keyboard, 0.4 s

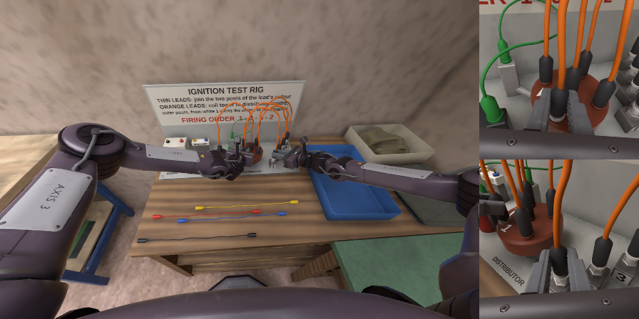R 173 540 528, -64 41 64, 70 -1 71, 19. L 25 524 532, 25 42 87, 96 0 -27, 19. Base. Head -3 48. Camera 647, 0 74 67, 100 0 0

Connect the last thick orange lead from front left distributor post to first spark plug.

R> a2 f14 w1 k1 l1 x19 L> f14 w2 k1 x19 B 0 0 -0.1
